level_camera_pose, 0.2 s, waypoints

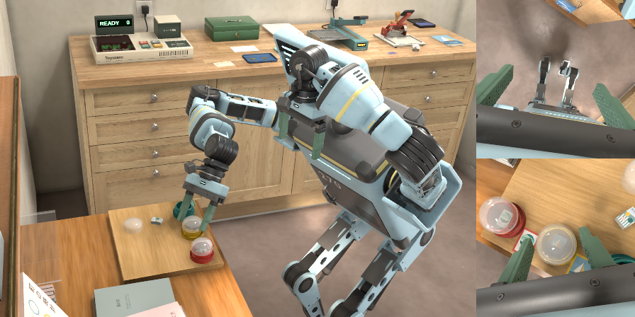R -80 876 1191, -33 80 -50, -83 0 56, 62. L 179 626 1187, 0 100 0, -59 0 81, 110. Camera 934, 2 49 87, 100 -5 0
R480719548467580450417500556062 L545656547500600500441500581110

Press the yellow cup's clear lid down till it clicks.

R480716548
